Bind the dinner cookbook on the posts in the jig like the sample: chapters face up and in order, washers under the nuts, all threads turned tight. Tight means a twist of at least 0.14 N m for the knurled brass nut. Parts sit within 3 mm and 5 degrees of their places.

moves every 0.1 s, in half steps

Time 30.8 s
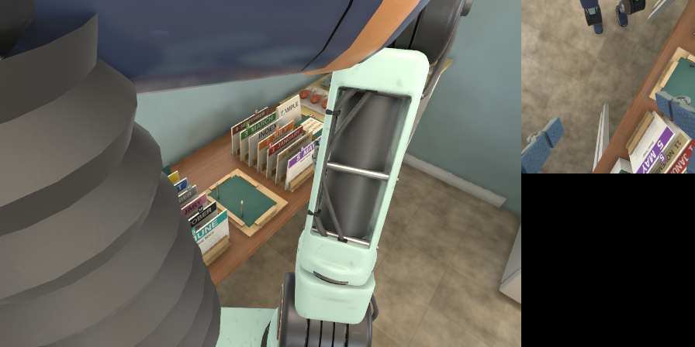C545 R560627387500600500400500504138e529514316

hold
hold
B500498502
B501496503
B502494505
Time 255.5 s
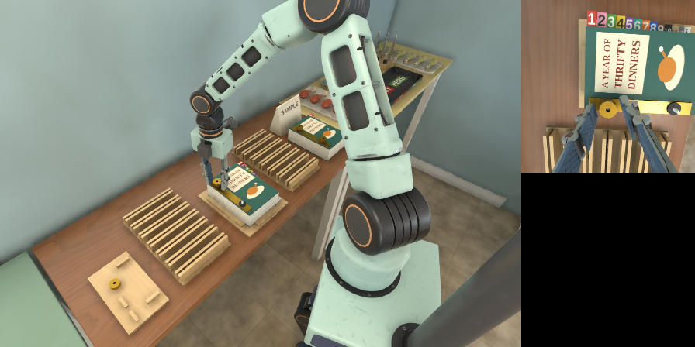C545 R474660412500600501595500468040e534533385

R502500501500388500500
R503502499500390500500
R502500501500396500500
R500500500498436499500
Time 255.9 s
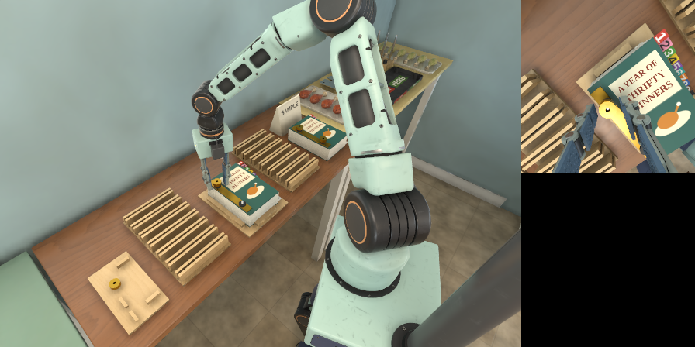C545 R475661412500600501588499547040e540536390

R500500500500478500500
R500500500500496500500
R503500499500500500460
R500500500
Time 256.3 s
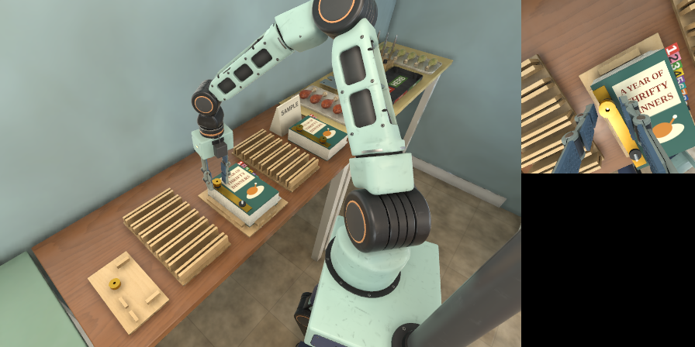C545 R475660412500600501583499556040e540537391

hold
hold
hold
hold
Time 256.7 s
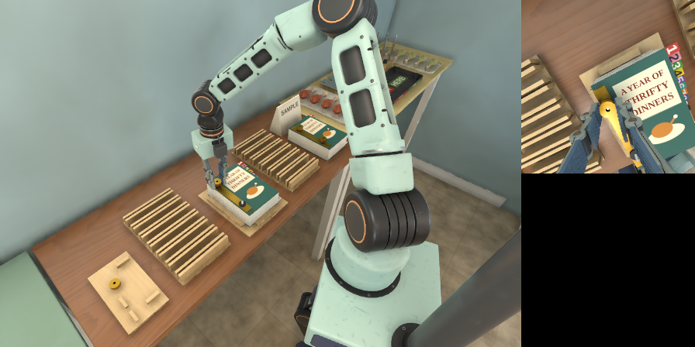C545 R474660412500600501583499556024e540537391

R500500500500508500500e503502504
R500502500500546500500
R500502500500588500500
R498502499500610500500
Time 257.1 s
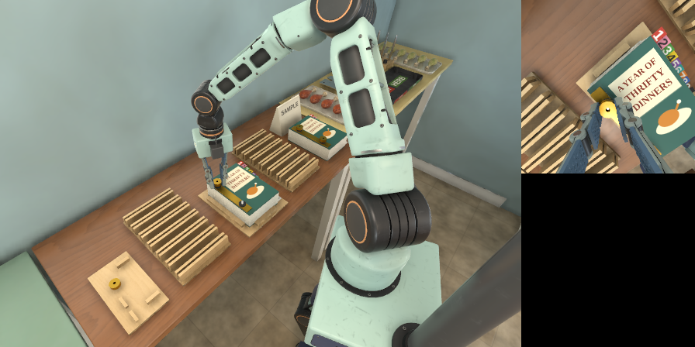C545 R474660412500600501597499526023e538535389

R498502499500614500500
R497502501500612500500
R497502501500612500500
R499502502500614500500
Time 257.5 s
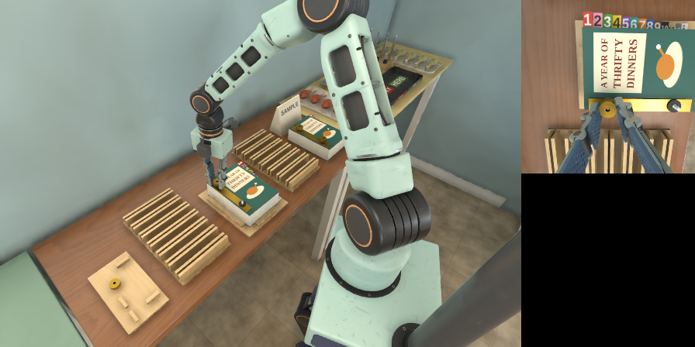C545 R474660412500600501583500445023e532532383

R499502502500612500500
R499502502500610500500
R499502502502610501500
R499502502502614501500e478494477
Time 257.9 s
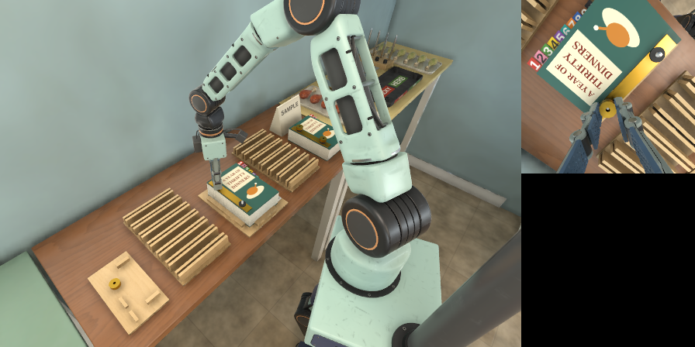C545 R474660412500600501515501401023e526530377

R499502502500612500500
R501502503502612501500
R501502503502612501500
R501502503500612500500
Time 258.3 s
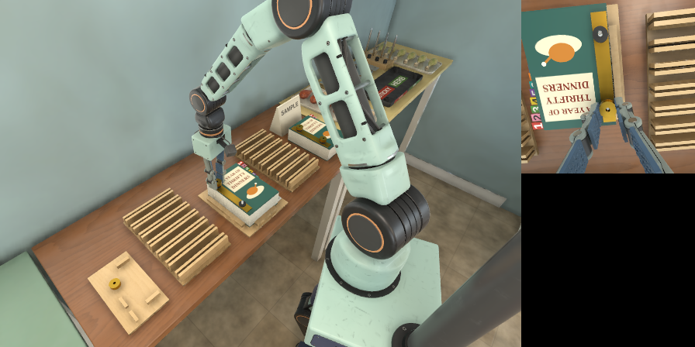C545 R474660412500600501436500423023e521529372

R501502503500610500500
R502502501503612499500
R502502501503612499500
R504502502502614501500
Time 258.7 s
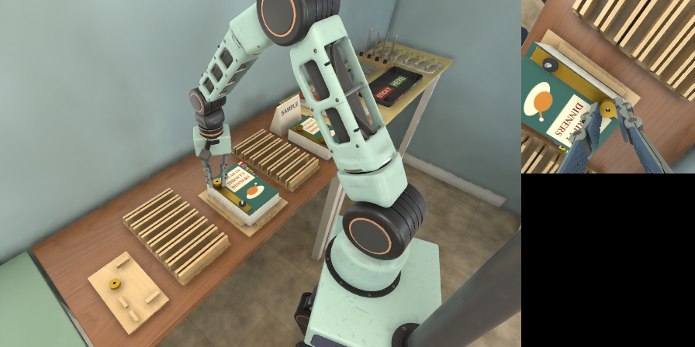C545 R474660412500600501400500495023e516529366

R504502502500612500500
R502502501500610500500
R502502501503612499500
R503502499503612499500e478504477
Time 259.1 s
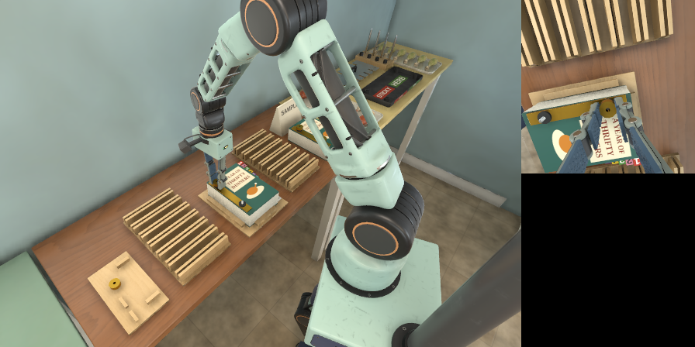C545 R474660412500600501430500571023e510529361

R503502499502612501500
R503502499502610501500
R501502498503610499500
R501502498503612499500
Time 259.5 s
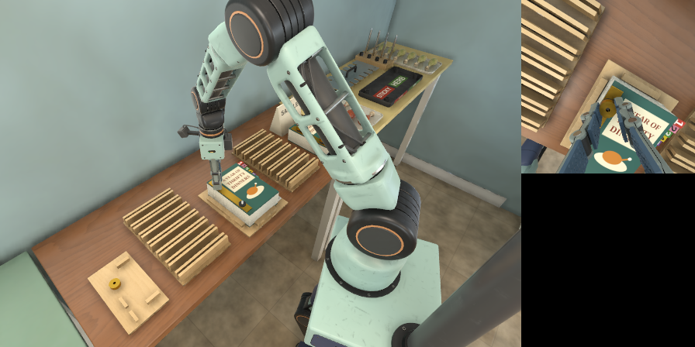C545 R474660412500600500506500600023e505531356

R501502498502612501500
R501502498503612499500
R501502498503604499500
R501502498501564498500
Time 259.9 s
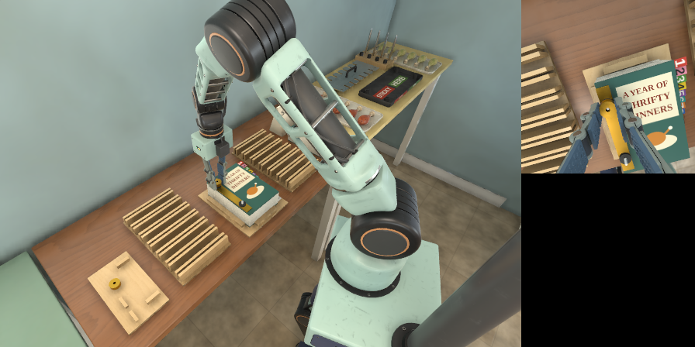C545 R474660412500600500577500564023e499533350

R500502500501524498500
hold
hold
R501502498501498498516
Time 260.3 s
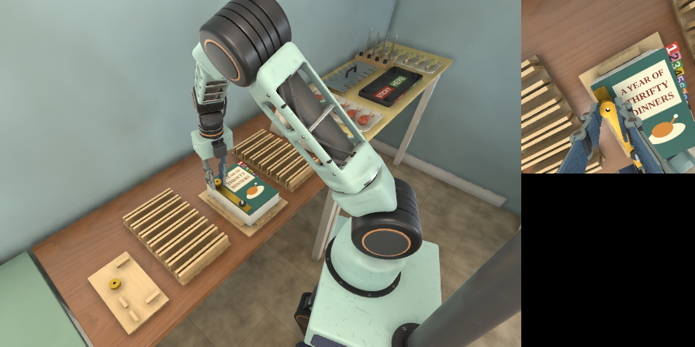C545 R474660412500600500583500555023e498534349

hold
hold
hold
R499498502500492500500
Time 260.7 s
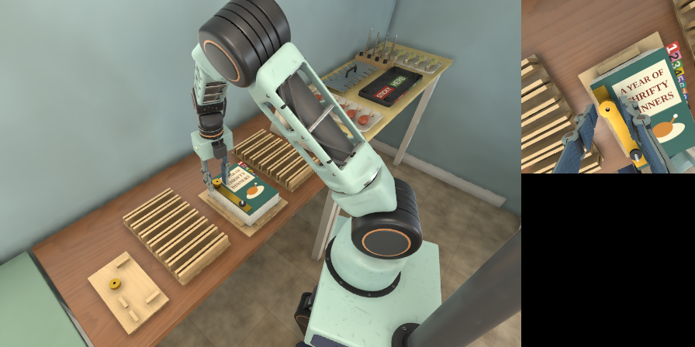C545 R474661411501600501583499556040e498534349

R499500502500454500500
R501500503500412500500
R501500503500392500500
R501500503498388499500
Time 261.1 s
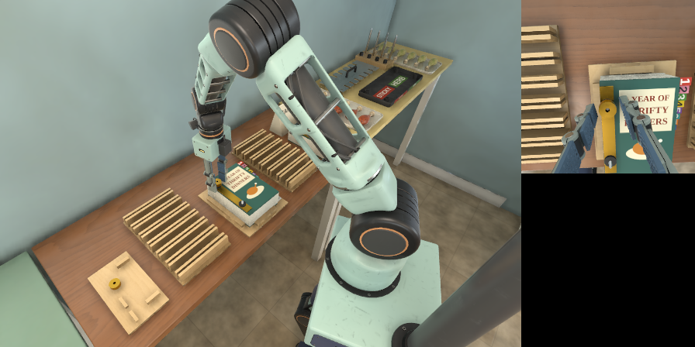C545 R474661412501600501542499591040e502532352

R501500503498390499500
R499500502500390500500
R499500502500388500500
R500500500498388499500
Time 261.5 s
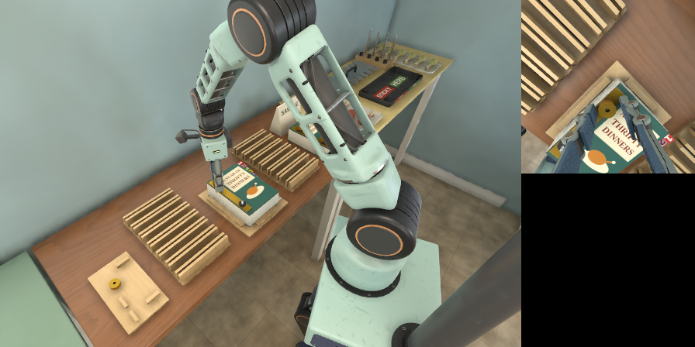C545 R474661412501600501461499592040e507530358

R501500503498388499500
R499500502500386500500
R499500502500388500500
R498500499498390499500
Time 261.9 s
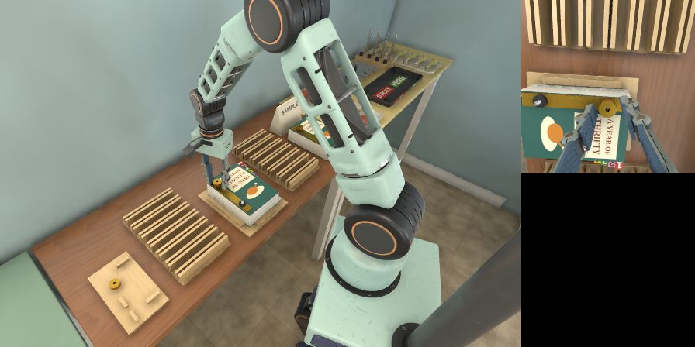C545 R474661413500600502405500532040e513529363

R498500499498390499500
R498500499498388499500
R498500499500388500500
R498500499500388500500
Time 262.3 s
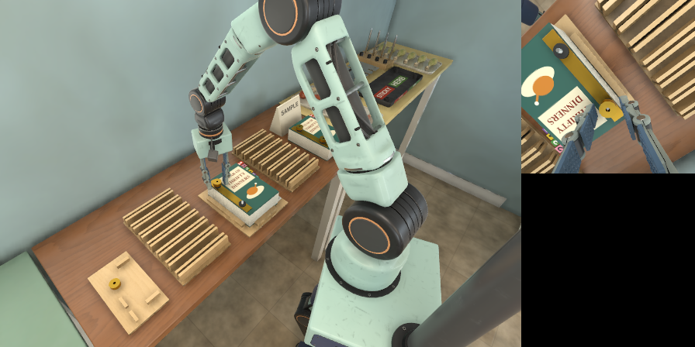C545 R474661412500600501413501451040e518529369

R498500499498388499500
R500500500498390499500
R500500500500390500500
R499500497500388500500
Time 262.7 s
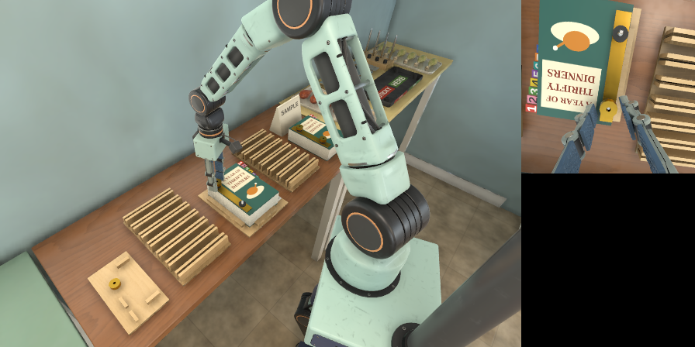C545 R474661412500600501477501403040e523529374

R499500497500386500500
R501500498498388499500
R503500499498388499500
R500500500500388500500
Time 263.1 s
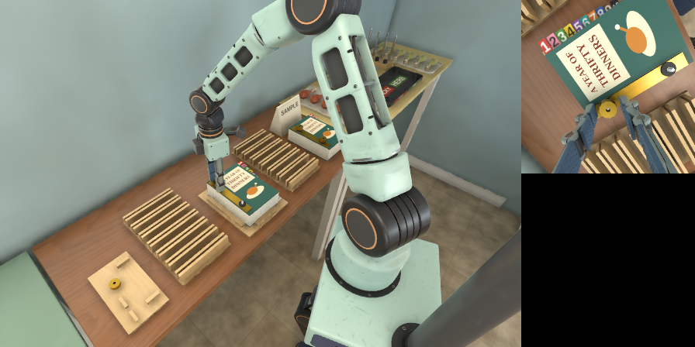C545 R474661412500600501558500418040e528531380

R501500498500388500500e532512530
R501500498500390500500
R503500499500390500500
R503500499500388500500
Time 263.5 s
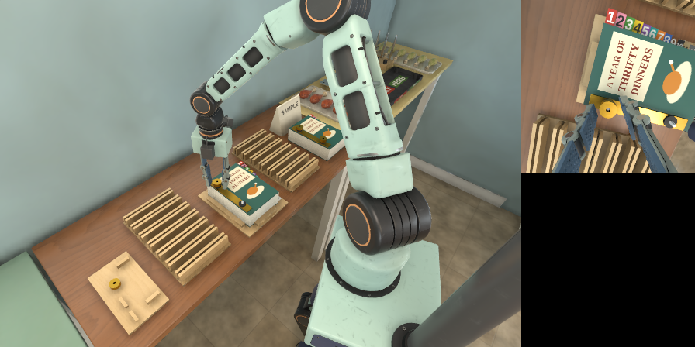C545 R474661412500600501599500489040e535533386

R503500499500390500500
R502500501500396500500
R500500500500436500500
R500502500498478499500
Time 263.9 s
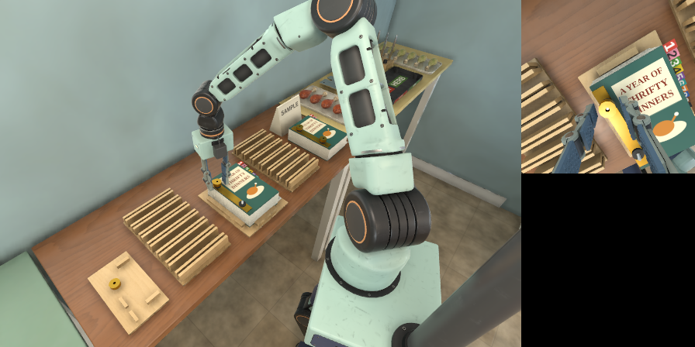C545 R475661412500600501584499554040e540536390

hold
R500500500500500500460
hold
hold
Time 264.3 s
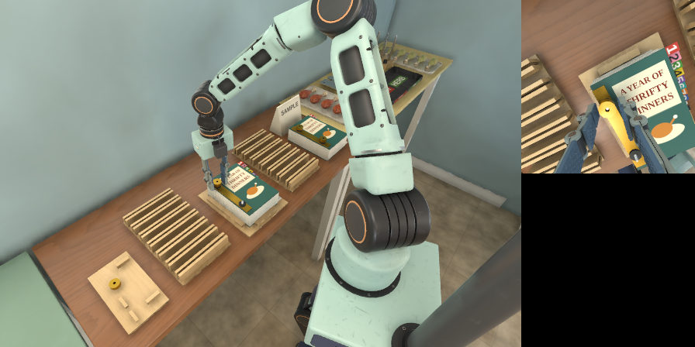C545 R475661412501600501583499556028e540537391

hold
hold
hold
R500500500500508500500
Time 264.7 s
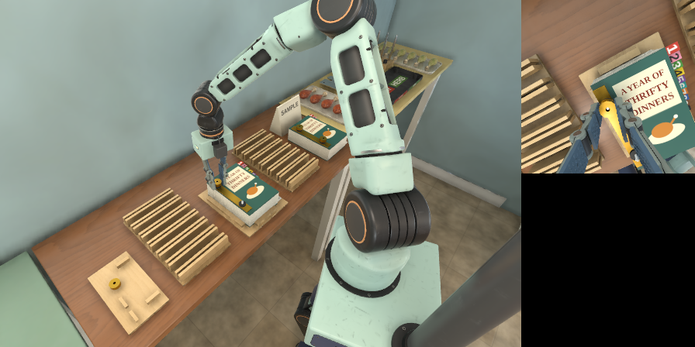C545 R474661412501600501583499556023e540537391

R500500500500546500500
R499500502500588500500
R499502502500608500500
R499502502500612500500
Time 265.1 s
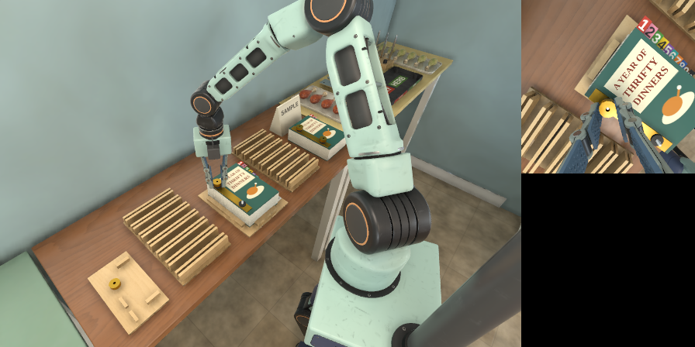C545 R474661412501600501600499506023e536534387

R499502502500612500500
R499502502500612500500
R499502502500612500500
R499502502502612501500e478492477
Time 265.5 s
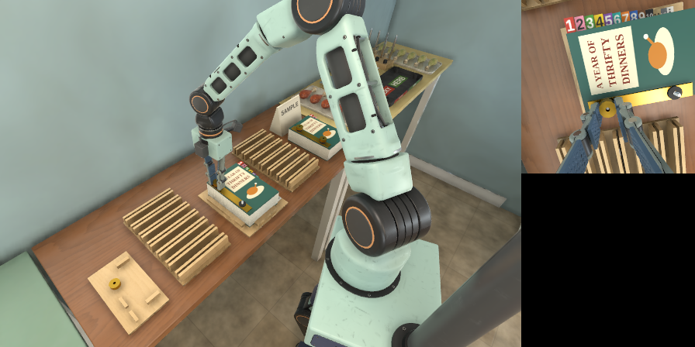C545 R474661412500600500571500429023e530531381

R498502504502610501500
R498502504500610500500
R501502503502612501500
R501502503502610501500
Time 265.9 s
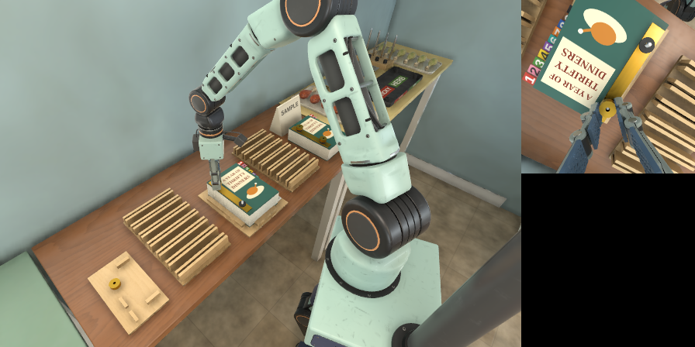C545 R474661412500600501495501400023e525530376

R501502503500610500500
R501502503501610498500
R501502503501612498500
R502502501502612501500
